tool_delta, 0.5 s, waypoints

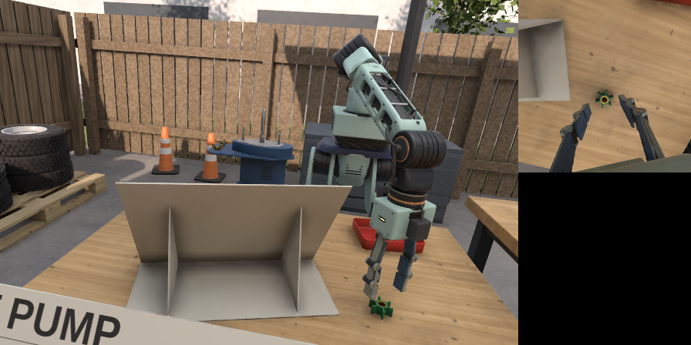R 284 410 550, 0 100 0, 93 -1 37, 64. Base. Camera 479, 2 33 94, 100 -7 0

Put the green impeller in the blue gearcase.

R499499545500500500500 B500500500
